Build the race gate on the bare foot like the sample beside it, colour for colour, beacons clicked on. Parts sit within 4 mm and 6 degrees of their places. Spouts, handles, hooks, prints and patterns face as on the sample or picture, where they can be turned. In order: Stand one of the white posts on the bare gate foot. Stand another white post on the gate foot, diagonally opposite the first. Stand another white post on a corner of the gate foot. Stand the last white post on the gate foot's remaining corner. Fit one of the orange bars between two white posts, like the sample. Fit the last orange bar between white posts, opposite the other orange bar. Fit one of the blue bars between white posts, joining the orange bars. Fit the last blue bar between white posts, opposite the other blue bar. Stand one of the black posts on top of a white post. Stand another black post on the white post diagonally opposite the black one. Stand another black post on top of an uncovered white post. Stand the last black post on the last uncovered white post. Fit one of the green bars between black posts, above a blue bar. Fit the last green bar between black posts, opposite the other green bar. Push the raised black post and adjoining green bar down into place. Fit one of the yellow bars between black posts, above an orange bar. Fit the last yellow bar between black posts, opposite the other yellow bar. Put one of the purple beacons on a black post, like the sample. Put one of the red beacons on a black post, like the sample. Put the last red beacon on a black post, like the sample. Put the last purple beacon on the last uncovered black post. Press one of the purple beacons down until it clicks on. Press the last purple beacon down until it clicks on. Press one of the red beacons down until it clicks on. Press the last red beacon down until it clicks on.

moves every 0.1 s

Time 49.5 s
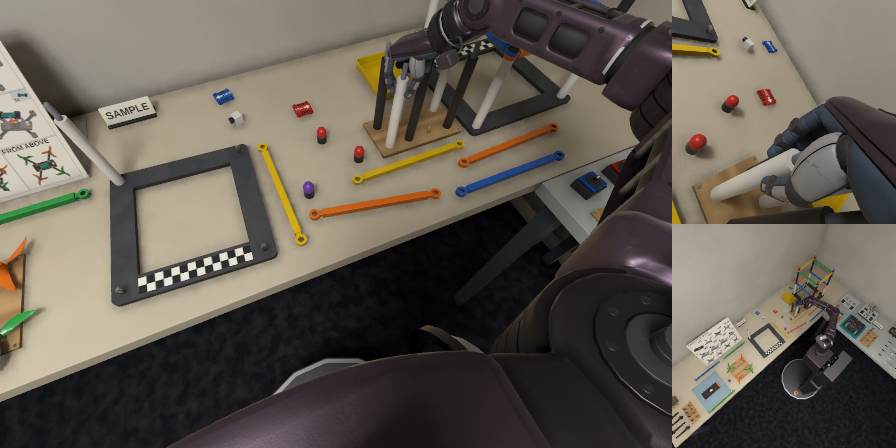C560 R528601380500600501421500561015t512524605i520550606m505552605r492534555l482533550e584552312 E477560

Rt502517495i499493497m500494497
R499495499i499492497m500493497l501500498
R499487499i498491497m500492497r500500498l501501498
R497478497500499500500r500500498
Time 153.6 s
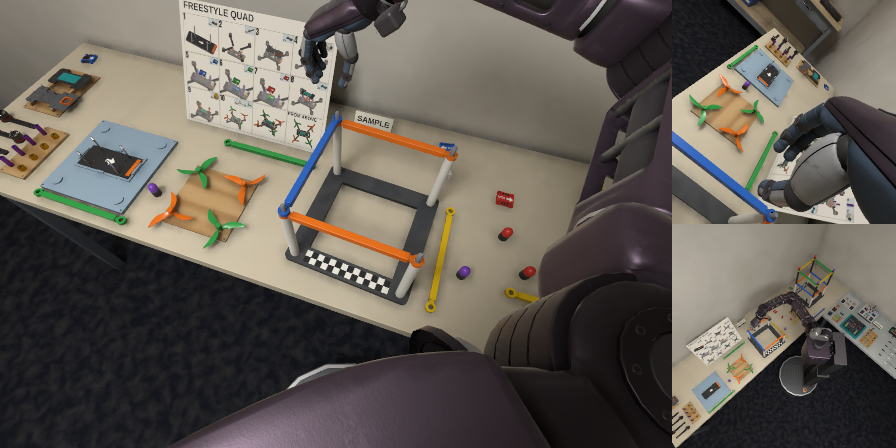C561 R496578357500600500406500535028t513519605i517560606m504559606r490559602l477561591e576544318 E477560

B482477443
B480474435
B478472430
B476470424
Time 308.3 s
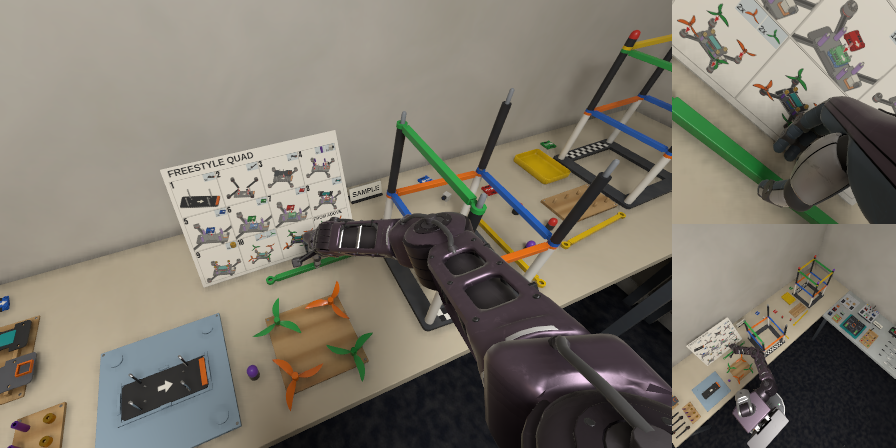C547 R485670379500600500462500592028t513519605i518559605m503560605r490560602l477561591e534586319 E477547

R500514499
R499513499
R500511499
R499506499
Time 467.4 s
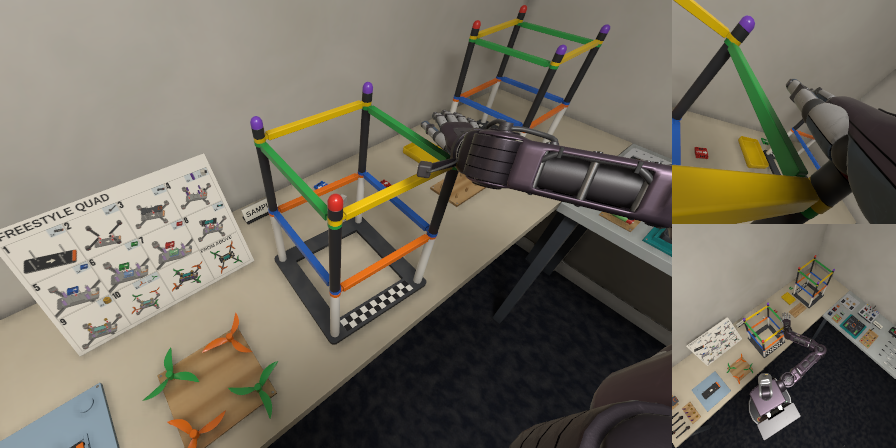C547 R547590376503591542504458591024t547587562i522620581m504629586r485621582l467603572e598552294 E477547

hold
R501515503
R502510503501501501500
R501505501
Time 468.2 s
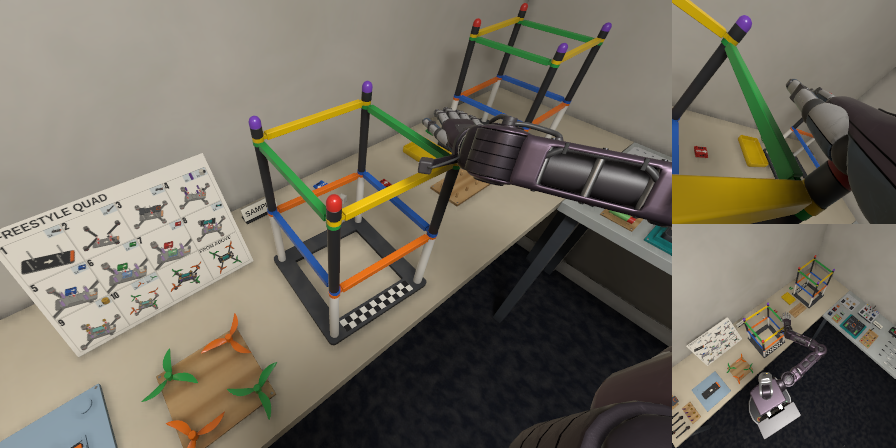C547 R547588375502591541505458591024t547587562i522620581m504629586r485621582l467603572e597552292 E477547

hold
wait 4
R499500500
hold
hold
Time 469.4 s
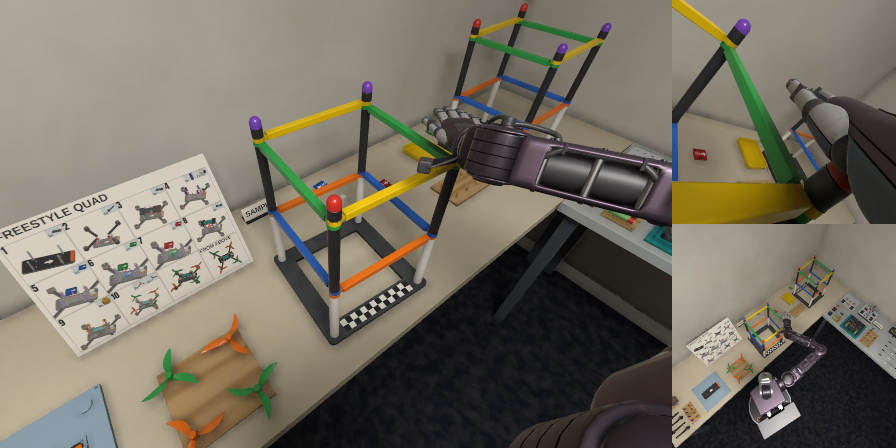C547 R547588375502591542505458590024t547587562i522620581m504629586r485621582l467603572e597552292 E477547

R499494499
R499488499
R498482498500499500500
R493477494500496500500
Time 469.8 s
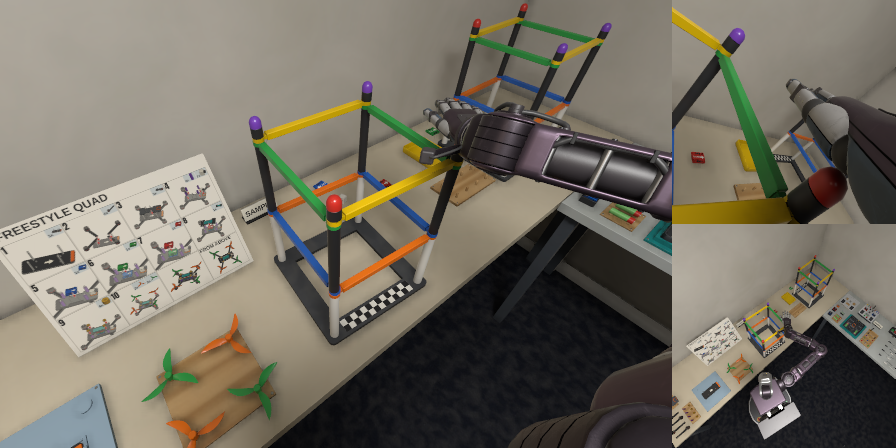C547 R546583375502591542504458590024t547587562i522620581m504629586r485621582l467603572e598551292 E477547

R486476489500492499500
R477481482500486499500
R470488477500482500500
R467494474500480500500
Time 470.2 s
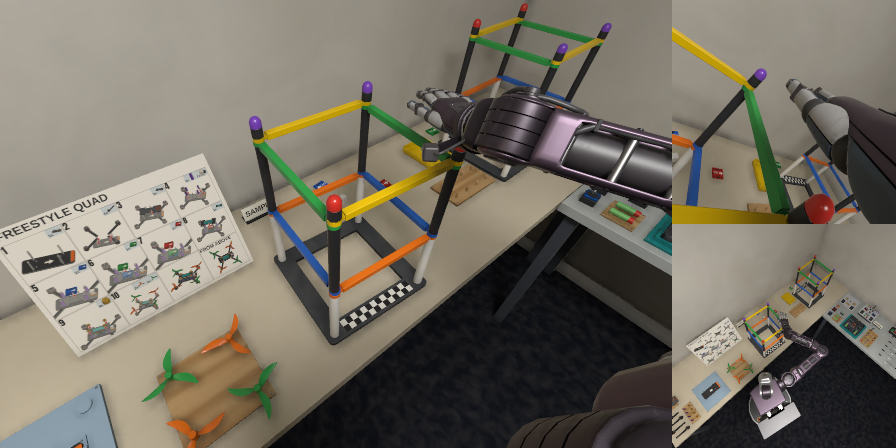C547 R537576368494591542486458590024t547587562i522620581m504629586r485621582l467603572e599550290 E477547

R466498474500479500500
R466500474500479500500
R466500475500479501500
R466500475500479501500
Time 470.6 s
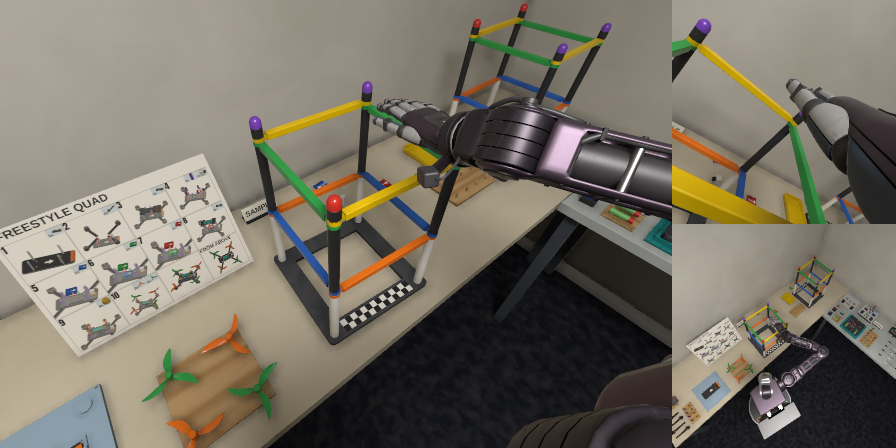C547 R523576358482590539462457582024t547587562i522620581m504629586r485621582l467603572e599550289 E477547

R465500474500479500500
R465500474500479500500
R465499475500479500500
R466499475499480500500
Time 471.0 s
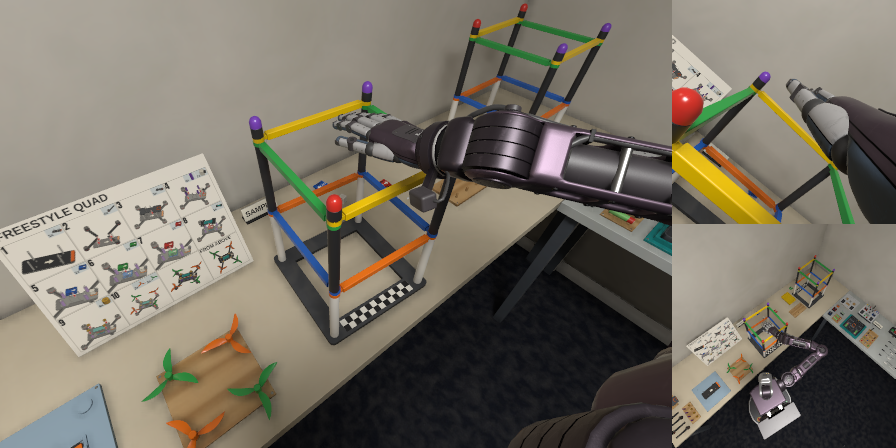C547 R510576348472590532440457568024t547587562i522620581m504629586r485621582l467603572e598550291 E477547

R466500475499480500500
R468500477500481500500
R470500479500482500500
R473501480500484500500
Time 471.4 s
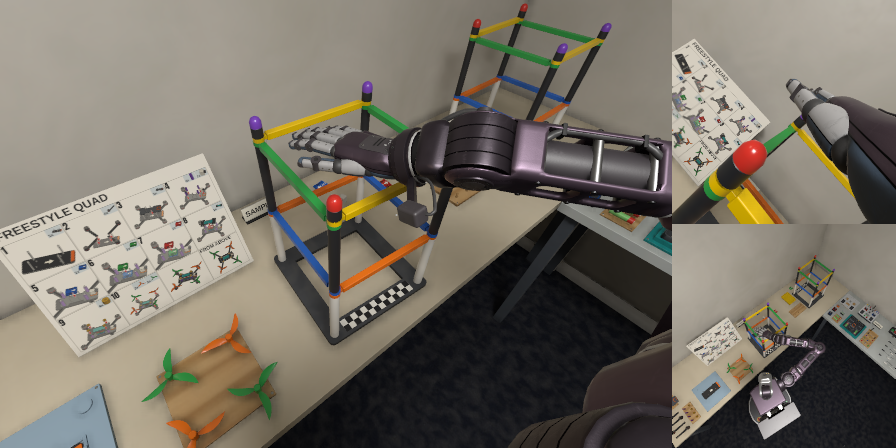C547 R497576339465591524425458551024t547587562i522620581m504629586r485621582l467603572e595549296 E477547

R475504482499485500500e491491510
R479508484500487500500e491492510
R483511488500490500500e491495509
R488516491500493500500
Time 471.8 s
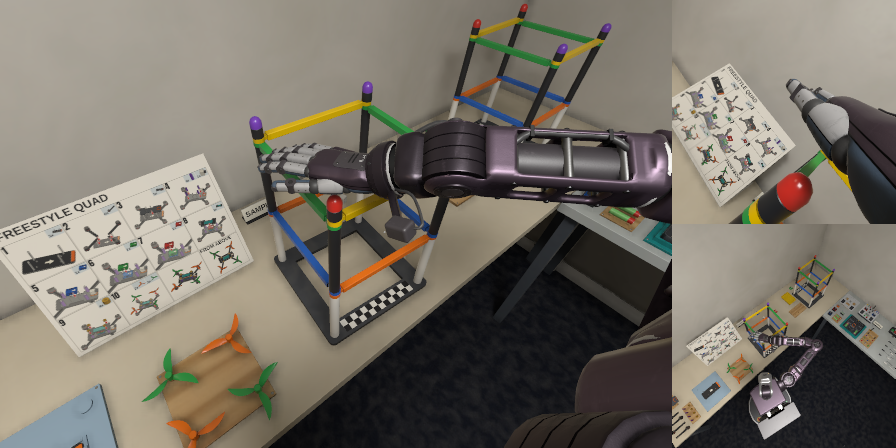C547 R490579333462591518417458538024t547587562i522620581m504629586r485621582l467603572e591547301 E477547

R492518494500496500500
R496518496
R498516498
R499512499
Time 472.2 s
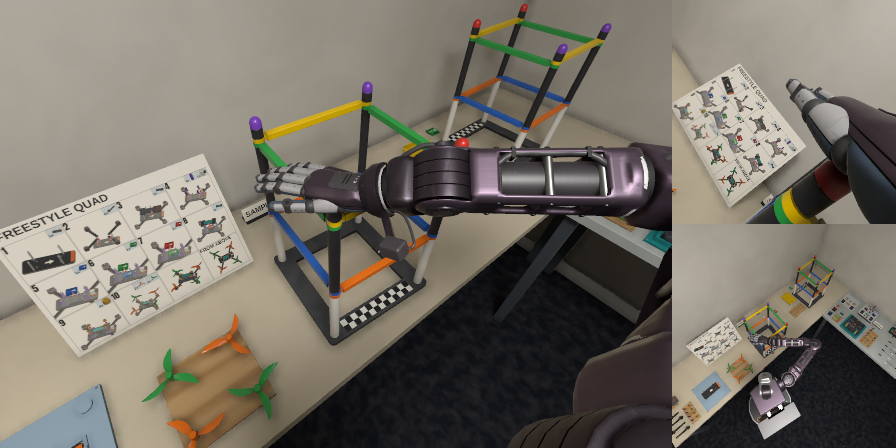C547 R488586332462591517417458536024t547587562i522620581m504629586r485621582l467603572e590549303 E477547

R499510500
R499508500
R499508499
R499507499
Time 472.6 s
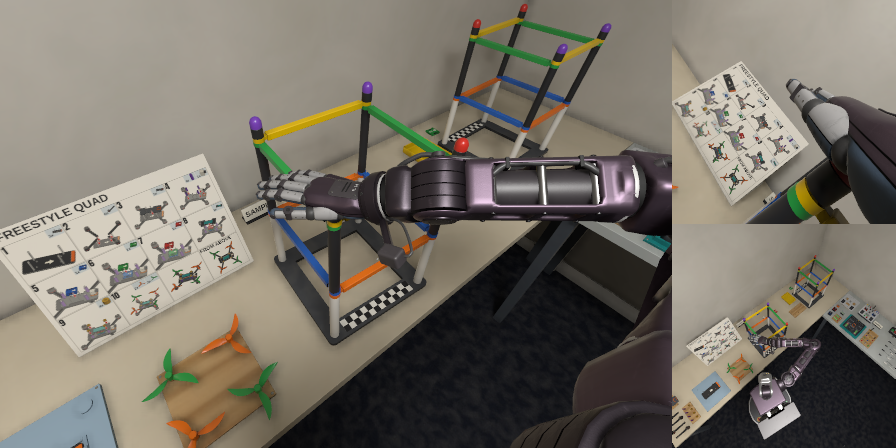C547 R488589332462591517417458536024t547587562i522620581m504629586r485621582l467603572e589551303 E477547

R499508500
R500510501
R500512502499500501500
R500514503
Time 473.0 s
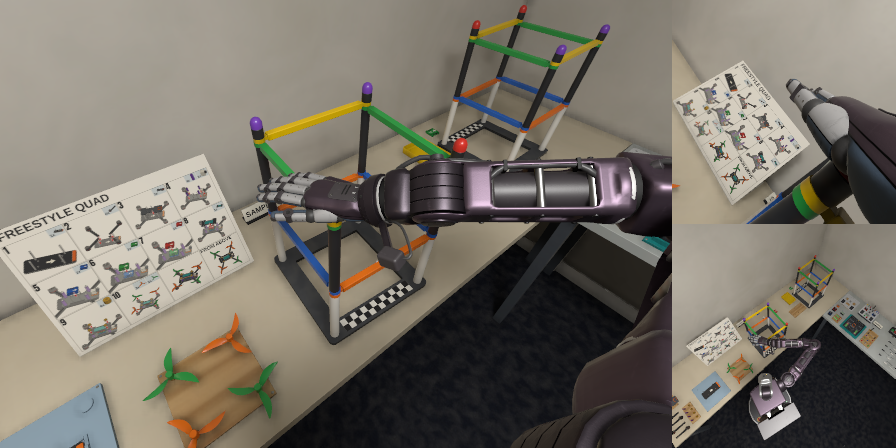C547 R488590333462591518416458535024t547587562i522620581m504629586r485621582l467603572e589551304 E477547

R500515504
R499515504
R499514504
R500510504
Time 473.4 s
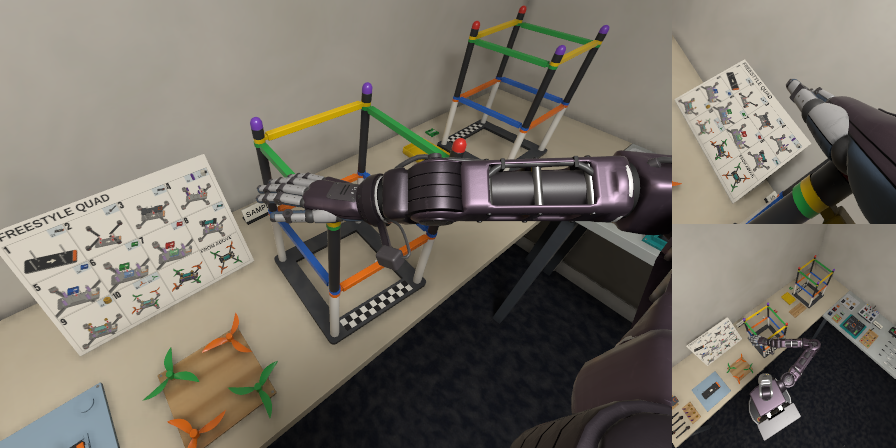C547 R488590333463591518416459535024t547587562i522620581m504629586r485621582l467603572e589551305 E477547

R500504503
R500499502
R499495501
R499494500500500502500
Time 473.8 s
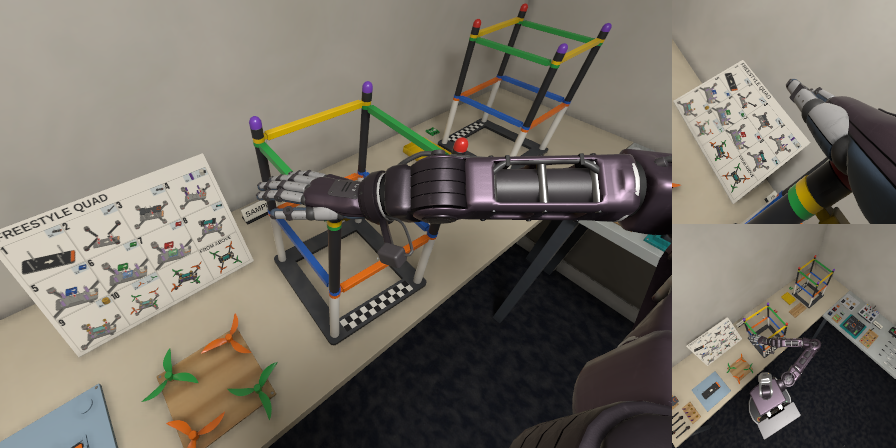C547 R489589332463591517416459536024t547587562i522620581m504629586r485621582l467603572e589551303 E477547

hold
hold
hold
hold
R499498500
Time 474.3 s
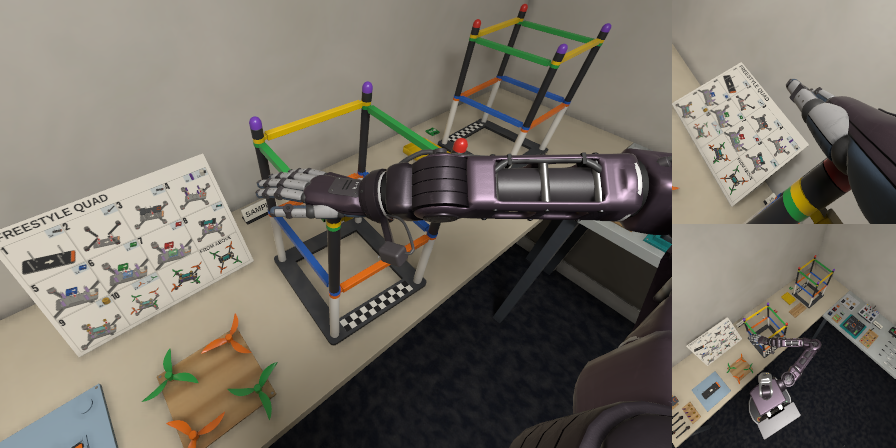C547 R488588332462591517417458536024t547587562i522620581m504629586r485621582l467603572e589551303 E477547

R499495500
R499489500
R499482499
R499474496500499500500
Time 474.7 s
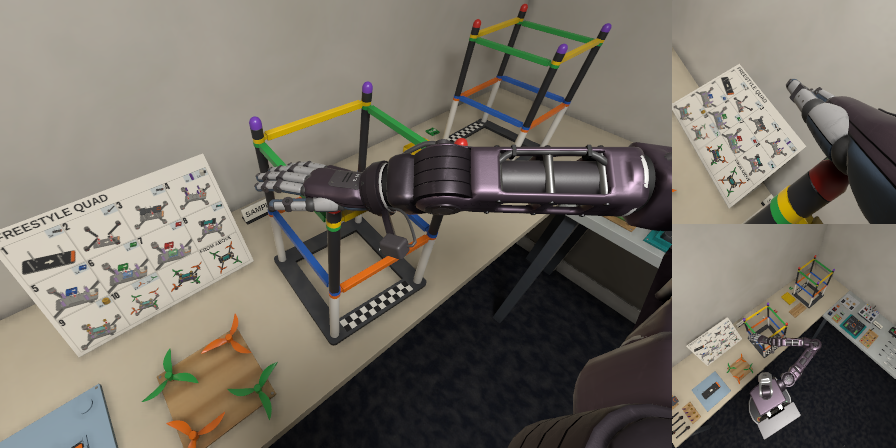C547 R489584332461591517417458536024t547587562i522620581m504629586r485621582l467603572e590549302 E477547

R499468493500498500500
R499461486500495500500
R498456479500492500500e504483494
R498451472500490500500
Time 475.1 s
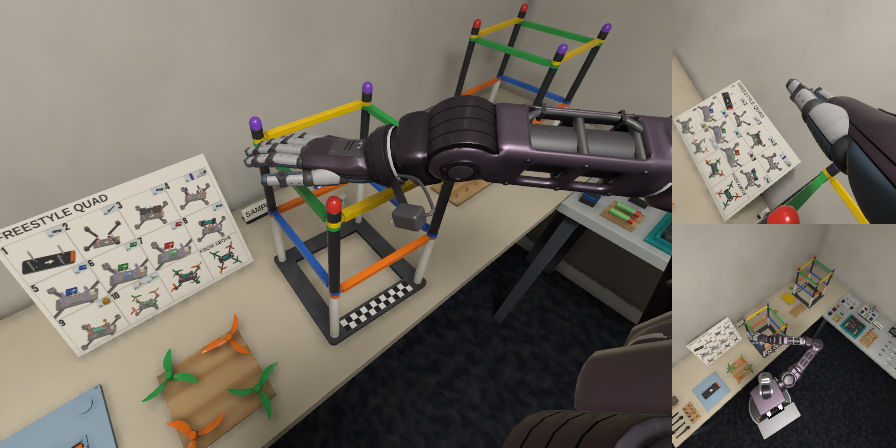C547 R488570328460591514415458531024t547587562i522620581m504629586r485621582l467603572e591544301 E477547

R498450469500489500500
R499450468500488500500
R499450468500488500500
R499451469499488500500
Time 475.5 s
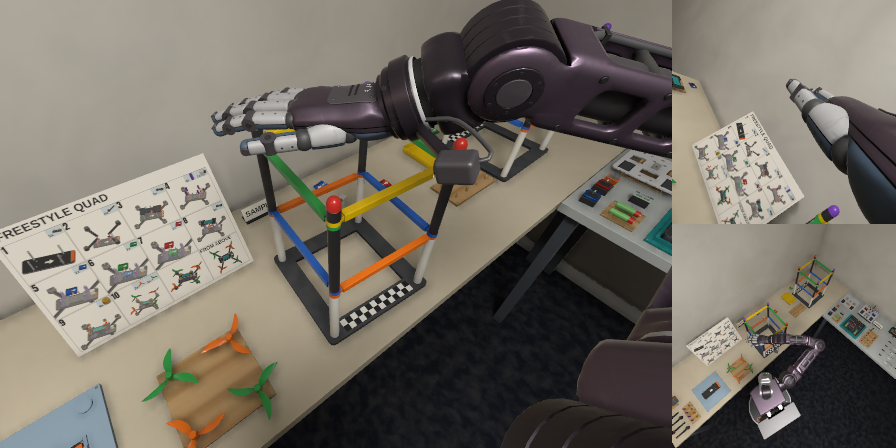C547 R488550316459591509411458517024t547587562i522620581m504629586r485621582l467603572e590538300 E477547

R498455471499489500500
R498463476499491500500
R498474483500494500500
R499486491
